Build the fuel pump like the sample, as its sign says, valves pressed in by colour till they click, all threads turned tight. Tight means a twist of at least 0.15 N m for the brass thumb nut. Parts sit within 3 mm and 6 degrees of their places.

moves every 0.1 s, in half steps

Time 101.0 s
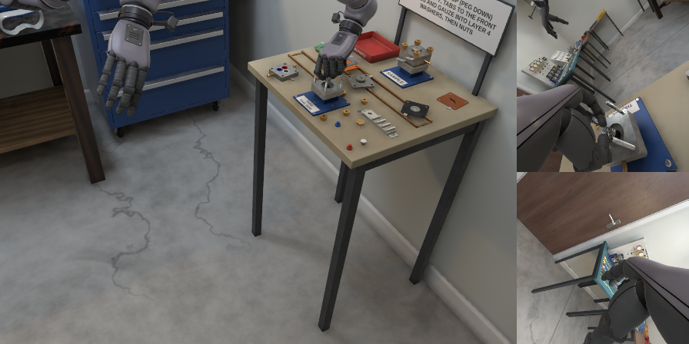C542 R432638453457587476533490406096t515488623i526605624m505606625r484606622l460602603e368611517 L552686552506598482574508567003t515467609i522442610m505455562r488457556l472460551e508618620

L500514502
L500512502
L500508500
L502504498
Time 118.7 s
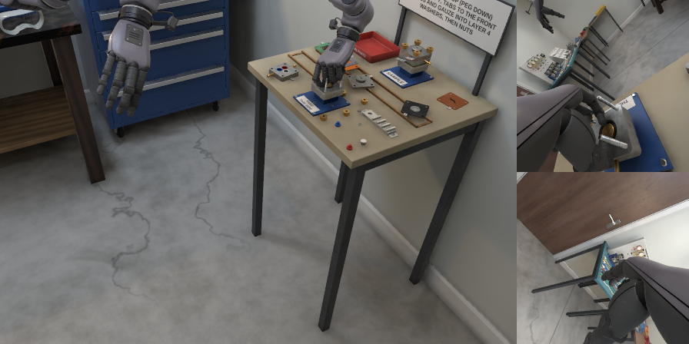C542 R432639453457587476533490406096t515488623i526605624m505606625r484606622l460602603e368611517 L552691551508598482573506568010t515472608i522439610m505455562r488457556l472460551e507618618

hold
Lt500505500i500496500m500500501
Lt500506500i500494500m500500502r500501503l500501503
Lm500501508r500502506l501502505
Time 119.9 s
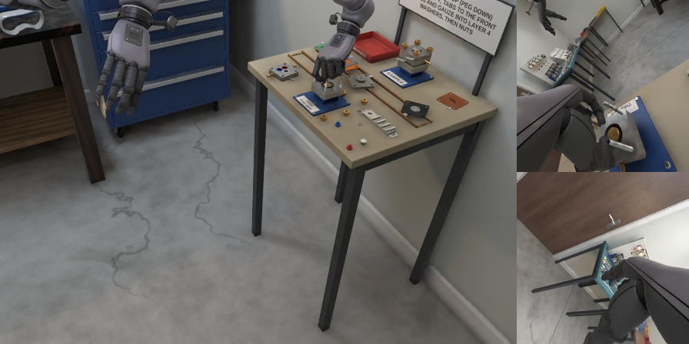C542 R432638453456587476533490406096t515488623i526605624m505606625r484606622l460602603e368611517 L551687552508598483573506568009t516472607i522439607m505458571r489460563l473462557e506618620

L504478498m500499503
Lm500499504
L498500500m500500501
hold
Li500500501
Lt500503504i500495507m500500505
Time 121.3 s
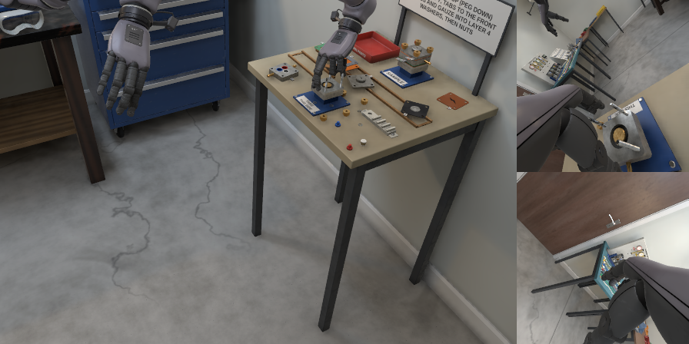C542 R432638453457587476533490406096t515488623i526605624m505606625r484606622l460602603e368611517 L552685551508598483573506568096t515511623i526396625m505391625r489460566l473462560e506618620

Lm500503500
Lt500498501i500498500
L500494500t500490502i500501500m500505501
L500486500t500489502i500505500m500508501
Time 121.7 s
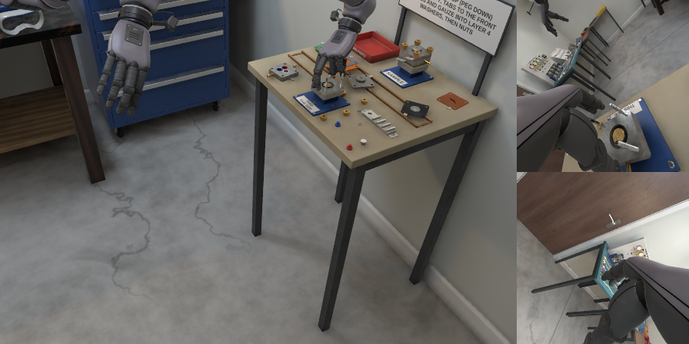C542 R432638453457587476533490406096t515488623i526605624m505606625r484606622l460602603e368611517 L552684551508598483573506568096t515509624i526398625m505394625r489460566l473462560e506618621

L500468500t500490500i499509500m500510500
L500448502t500491500i499510500m500511500
L506448522502498500500t500498500i500504500m500511500
L512462551504492500500t500497500i500503500m500505500
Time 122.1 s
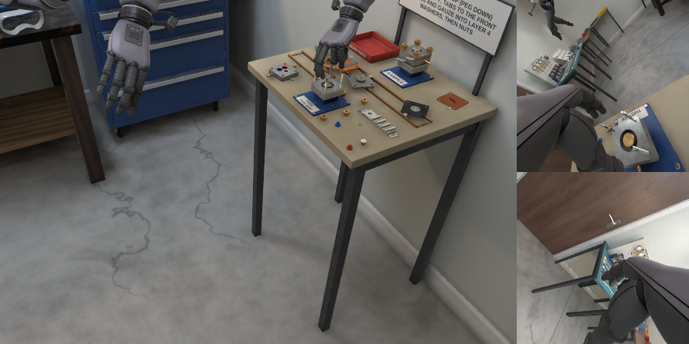C542 R432638453457587476533490406096t515488623i526605624m505606625r484606622l460602603e368611517 L552675553508598483573506569075t515497625i525409626m505407626r489460566l473462560e507617625

L519478581508488501500t500500499i500499500m500500499
L522492597510486503500t500495500i500501500m500499500r500500499l500500499
L522498598510484503500t500501500m500502500r500499500l500501500
L522500600508484503500t500499500i500499500m500501500r500499500l500501500
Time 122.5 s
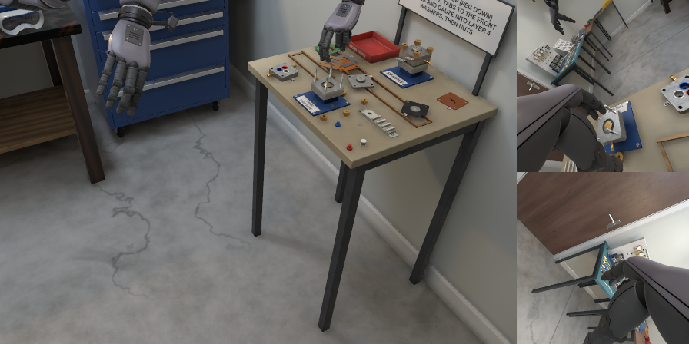C542 R432638453457587476533490406096t515488623i526605624m505606625r484606622l460602603e368611517 L556673571508599490565502576072t515495625i525409626m505409625r489460566l473462559e512609645

L525500604508484503500t500495500i500501500m500503500l500500499
L525500602510486501500t500499500r500501500l500499500
L522508593510486501500i500499500m500501500r500501500
L519520585508486503500i500502500l500500501
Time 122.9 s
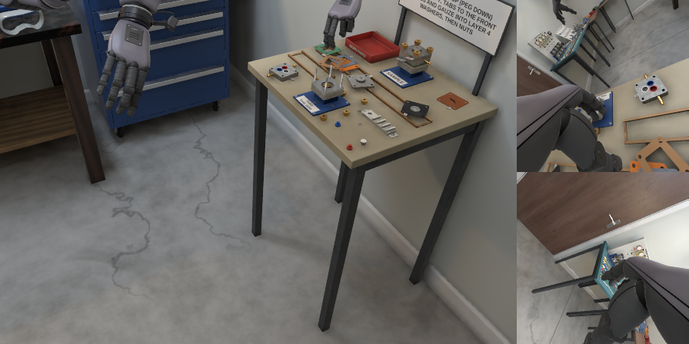C542 R432638453457587476533490406096t515488623i526605624m505606625r484606622l460602603e368611517 L560673591508600497558498582068t515493625i524409626m505411625r489460566l473462559e520593664

L513536563506490503500
L507550540504494502500
L504552520
L503540508
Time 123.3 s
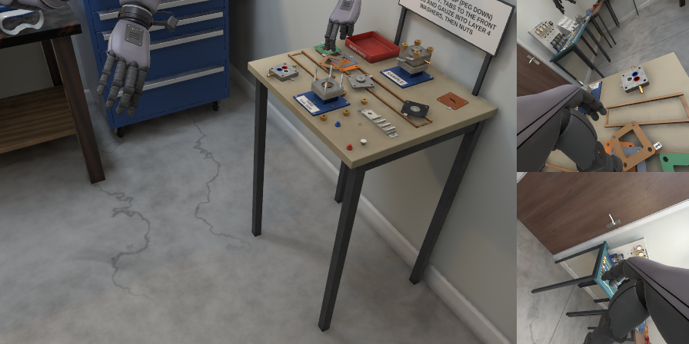C542 R432638453457587476533490406096t515488623i526605624m505606625r484606622l460602603e368611517 L563682603506600501552496585069t515495625i524411626m505411625r489460566l473463560e519594664

L502524502
L500508500
hold
hold
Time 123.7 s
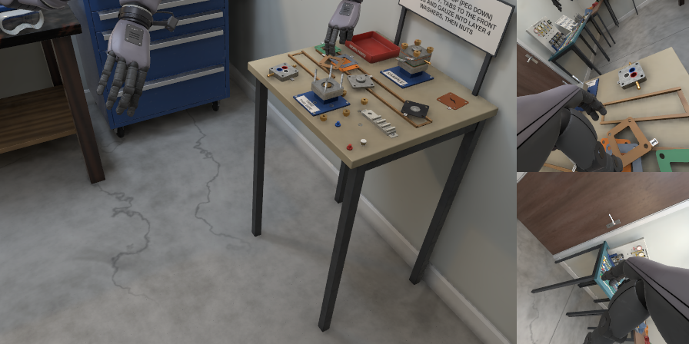C542 R432638453457587476533490406096t515488623i526605624m505606625r484606622l460602603e368611517 L563685603506600502552496585069t515495625i524411626m505411625r489460566l473463560e518596662

L500502500
L500514498
L500530498
L500546498
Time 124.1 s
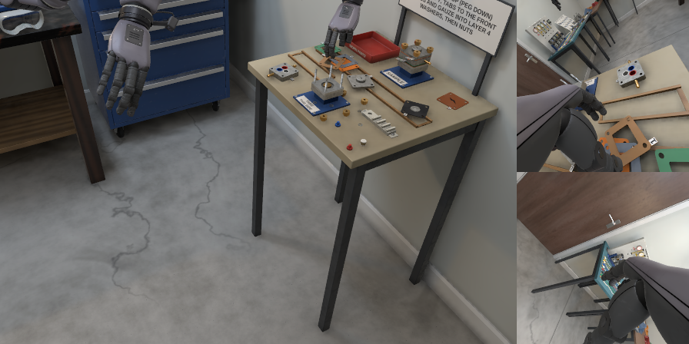C542 R432638453457587476533490406096t515488623i526605624m505606625r484606622l460602603e368611517 L563688603506600502552496585069t515495625i524411626m505411625r489460566l473463560e517598659

L502552500
L502542500
L502526500
L500512502
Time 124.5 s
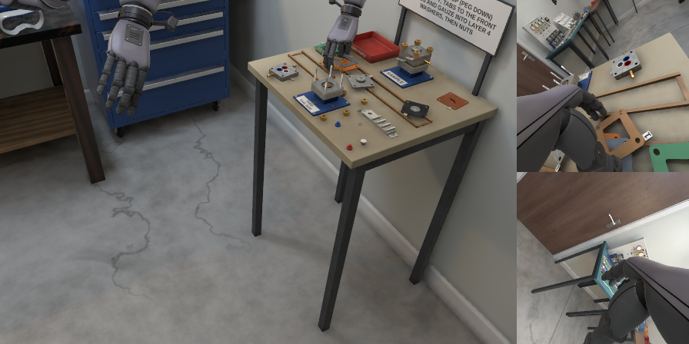C542 R432638453457587476533490406096t515488623i526605624m505606625r484606622l460602603e368611517 L563697603506600502552496585069t515495625i524411626m505411625r489460566l473463560e516604652

hold
hold
Lt500499500m500502500
Lt500496500i500504500m500505500
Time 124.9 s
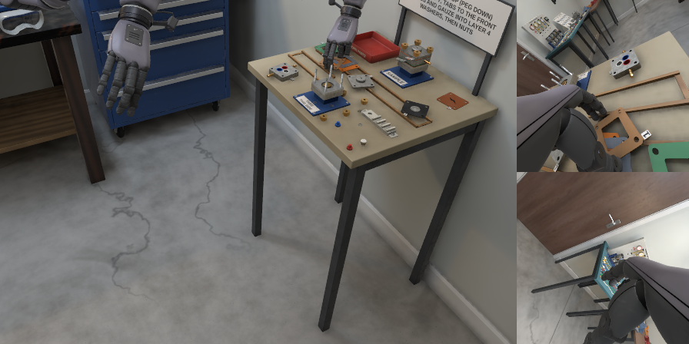C542 R432638453457587476533490406096t515488623i526605624m505606625r484606622l460602603e368611517 L563697603506600502552495585069t515495625i524411626m505411625r489460566l473463560e516604652

L502500502t500492500i499507500m500509500
Lt500490500i499510500m500510500
Lt500495500i499511500m500506500
Lt500498500i500499500m500501500
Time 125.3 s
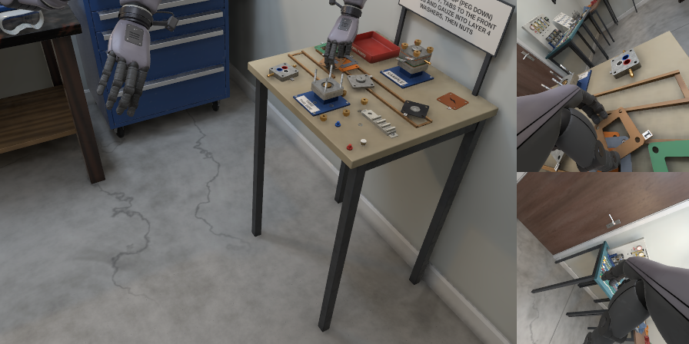C542 R432638453457587476533490406096t515488623i526605624m505606625r484606622l460602603e368611517 L564697604506600502552495585053t515488625i523421626m505419625r489460566l473463560e516604652

L498500500500498500500t500494499i500499499m500502499r500499498l500500498
Lt500493499r500500497
Lt501492499i500501500m500503499l500500497
Lt501492499m500505499r500500497
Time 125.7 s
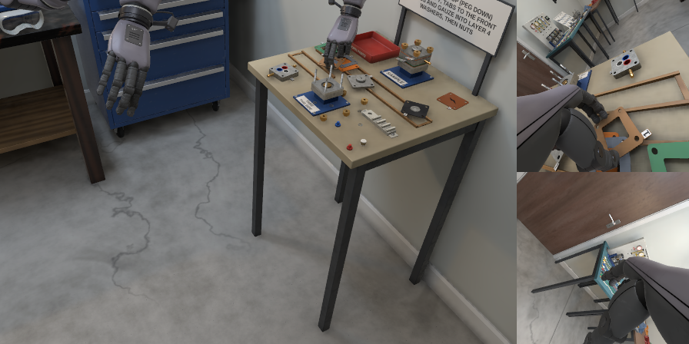C542 R432638453457587476533490406096t515488623i526605624m505606625r484606622l460602603e368611517 L563697604506600502551495586053t515486624i524420625m505417625r489460563l473462558e516604652

Lt501491499i500502500r500500497l500500498
Lt501490499i500503500m500507499l500500498
L500492500t501489499r500500497l500500498
L500482500t501487499i500504500m500508499l500500498
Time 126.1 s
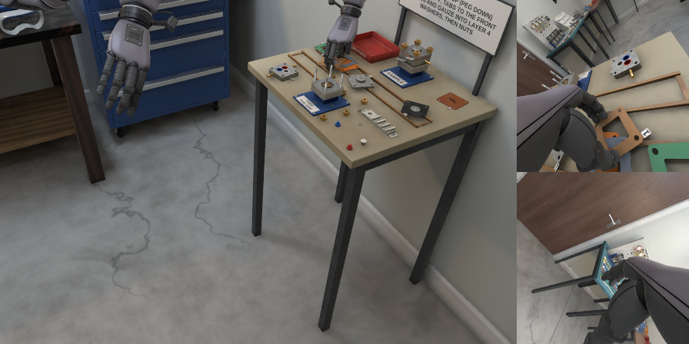C542 R432638453457587476533490406096t515488623i526605624m505606625r484606622l460602603e368611517 L563697603506600502551495586053t515486624i524420625m505417625r489460560l473462555e516603653

L502464498t501486498m500508498r500499498l500499498
L500446496500498500500t501485498i500505499m500509498r500499498l500499498
L499424490500494500500i500506499l500499498
L497410484500488500500r500499498
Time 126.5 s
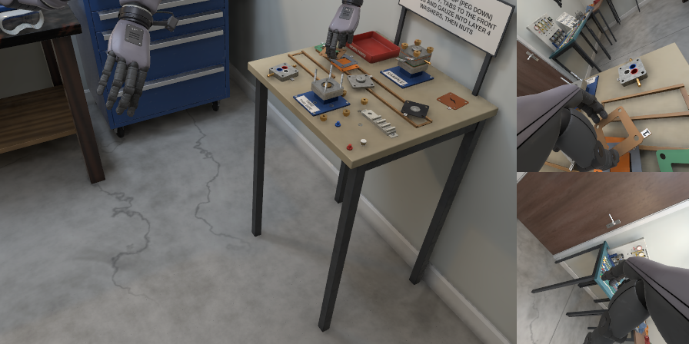C542 R432638453457587476533490406096t515488623i526605624m505606625r484606622l460602603e368611517 L563686602506600502550495587053t515486624i524419625m505417625r488459557l473462553e518597661

L493414468498480502500l500499499
L490428453498472502500
L486454431496460504500
L483476415496450504500r500499499l500499499
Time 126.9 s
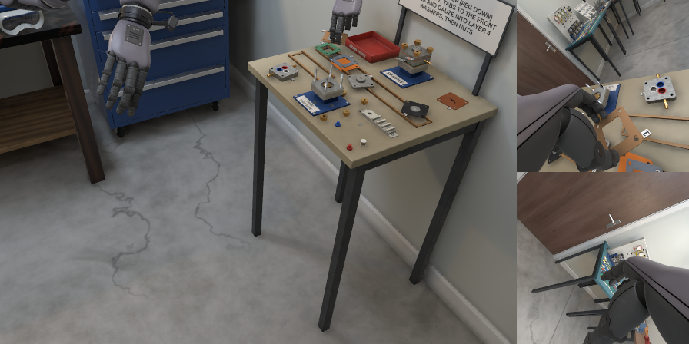C542 R432638453457587476533490406096t515488623i526605624m505606625r484606622l460602603e368611517 L562671595505600503535496593052t515486624i524419625m505417625r488458556l472461552e519589668

L480492403496444502500
L478496400496440502500
L479498395494436502500
L479502395496436500500
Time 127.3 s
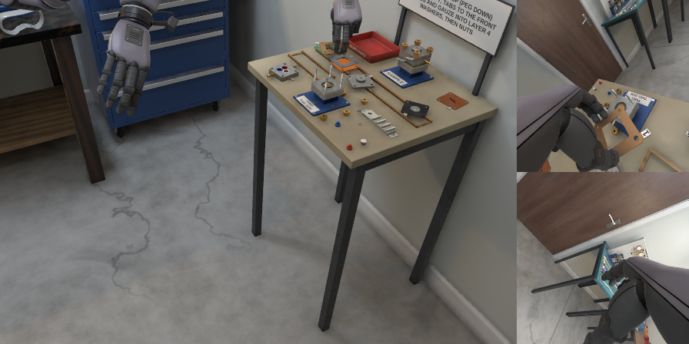C542 R432638453456587476533490406096t515488623i526605624m505606625r484606622l460602603e368611517 L557669572501600500489500599052t515486624i524419625m505417625r488457555l472460551e500608653

L480512405496442500500
L483520419496452500500
L490522447498468500500
L493520466500480500500
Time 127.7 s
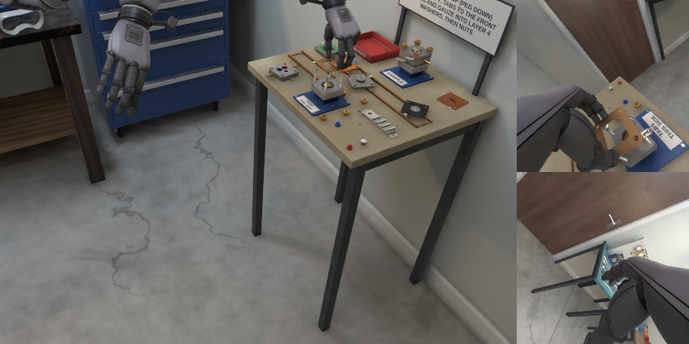C542 R432638453456587476533490406096t515488623i526605624m505606625r484606622l460602603e368611517 L554672556500600498457502590052t515486624i524419625m505417625r488457555l472460551e482619629

L497514486
hold
hold
hold
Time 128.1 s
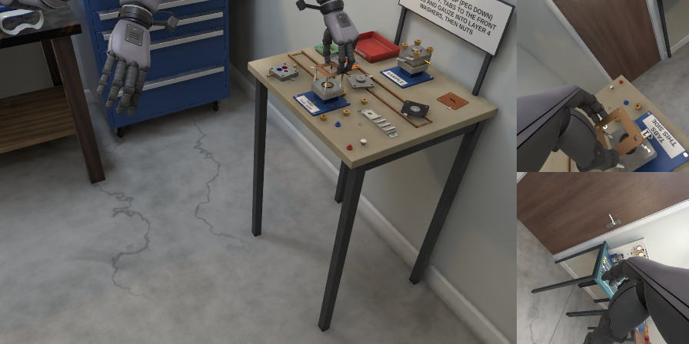C542 R432638453457587476533490406096t515488623i526605624m505606625r484606622l460602603e368611517 L554674554501600498452502588052t515486624i524419625m505417625r488457555l472460551e480619625

L498506502502500498500
L497510506504500498500
L496510504504500500500
hold
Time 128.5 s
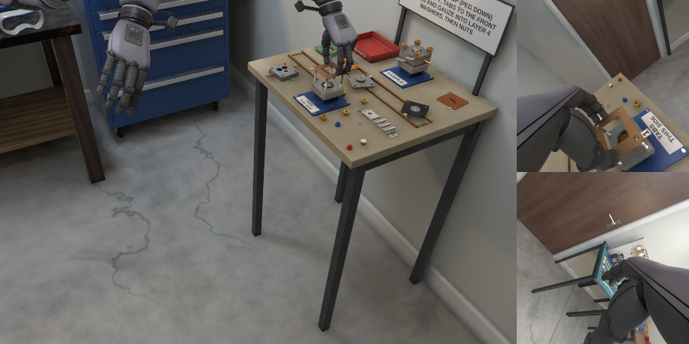C542 R432638453457587476533490406096t515488623i526605624m505606625r484606622l460602603e368611517 L553675554501600500452500588052t515486624i524419625m505417625r488457555l472460551e479619625

L502502500
hold
L500502502
hold
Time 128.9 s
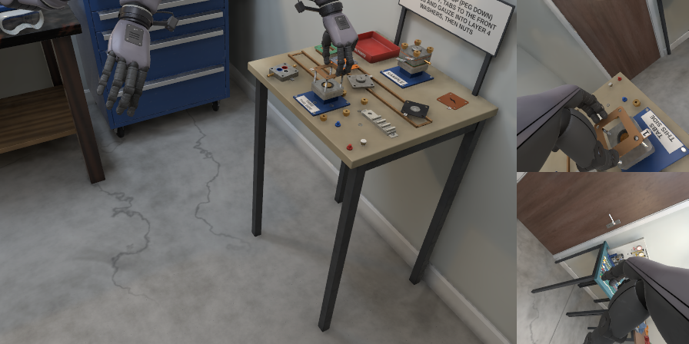C542 R432638453457587476533490406096t515488623i526605624m505606625r484606622l460602603e368611517 L554676555501600501452500588052t515486624i524419625m505417625r488457555l472460551e479619625

L498504500
hold
hold
L500502498
